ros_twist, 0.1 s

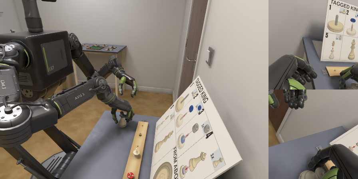R 459 -90 31, -1 -1 -100, 86 51 -1, 37, tips 14 21 124, 24 72 126, 6 73 126, -10 40 62, -21 39 57. L 447 58 96, 7 -78 -62, -100 -9 0, 42, tips 15 -19 124, 21 -75 125, 4 -75 125, -12 -76 122, -28 -78 109. Base. Camera 627 -681 481, -17 89 -43, 98 20 2

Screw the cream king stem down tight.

right_twist: {linear: {x: -0.009, y: 0.003, z: 0.005}, angular: {x: -0.03, y: 0.04, z: 1.56}}
right_gripper: {position: 0.037}
right_thumb: {thumb_x: 0.000, thumb_y: 0.000, thumb_z: 0.000}
right_index: {index_x: 0.000, index_y: 0.000, index_z: 0.000}
right_middle: {middle_x: 0.000, middle_y: 0.000, middle_z: 0.000}
right_ring: {ring_x: 0.000, ring_y: 0.000, ring_z: 0.012}
right_little: {little_x: 0.001, little_y: 0.009, little_z: 0.011}
left_twist: {linear: {x: 0.000, y: 0.000, z: 0.000}, angular: {x: 0.00, y: 0.00, z: 0.00}}
left_gripper: {position: 0.042}
left_thumb: {thumb_x: 0.000, thumb_y: 0.000, thumb_z: 0.000}
left_index: {index_x: 0.000, index_y: 0.000, index_z: 0.000}
left_middle: {middle_x: 0.000, middle_y: 0.000, middle_z: 0.000}
left_ring: {ring_x: 0.000, ring_y: 0.000, ring_z: 0.000}
left_little: {little_x: 0.000, little_y: 0.000, little_z: 0.000}
cmd_vel: {linear: {x: 0.000, y: 0.000}, angular: {z: 0.00}}
